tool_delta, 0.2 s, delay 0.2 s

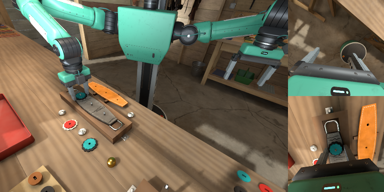R -258 377 478, 0 100 1, 62 -1 79, 53. L 397 214 434, 0 100 0, -96 0 27, 110. Base. Camera 430, 5 60 80, 100 -8 0

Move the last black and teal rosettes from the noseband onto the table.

R500500499500500500492 L500500500500500500500 B500500500
